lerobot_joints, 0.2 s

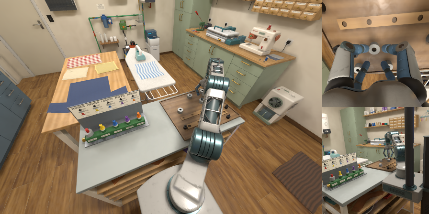R joints 52 -11 52 50 -3 79 -80, 554 -466 91, 0 1 -100, 74 67 1, 54, tips 0 -36 157, 36 0 157, 0 37 158, -36 0 158. Torso joints 590. Base. Head -23 46. Camera 15 131 704, 64 -27 -72, -39 -92 0
{"j1.pos": 52.3, "j2.pos": -11.1, "j3.pos": 52.1, "j4.pos": 49.5, "j5.pos": -3.4, "j6.pos": 78.6, "j7.pos": -80.1, "grip.pos": 34, "thumb_x.pos": 0.0, "thumb_y.pos": -36.2, "thumb_z.pos": 157.3, "index_x.pos": 36.3, "index_y.pos": 0.0, "index_z.pos": 157.5, "middle_x.pos": 0.0, "middle_y.pos": 36.7, "middle_z.pos": 157.6, "ring_x.pos": -36.3, "ring_y.pos": 0.0, "ring_z.pos": 157.6, "t1.pos": 590.3, "forward.pos": 0.0, "left.pos": 0.0, "turn_left.pos": 0.0, "pan.pos": -22.9, "tilt.pos": 45.8}

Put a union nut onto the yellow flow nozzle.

{"j1.pos": 52.5, "j2.pos": -10.8, "j3.pos": 53.0, "j4.pos": 47.8, "j5.pos": -4.2, "j6.pos": 79.0, "j7.pos": -82.9, "grip.pos": 34, "thumb_x.pos": 0.0, "thumb_y.pos": -35.8, "thumb_z.pos": 157.4, "index_x.pos": 35.6, "index_y.pos": 0.0, "index_z.pos": 157.4, "middle_x.pos": 0.0, "middle_y.pos": 36.7, "middle_z.pos": 157.9, "ring_x.pos": -36.8, "ring_y.pos": 0.0, "ring_z.pos": 157.6, "t1.pos": 590.3, "forward.pos": 0.1, "left.pos": 0.0, "turn_left.pos": 0.0, "pan.pos": -22.9, "tilt.pos": 45.8}
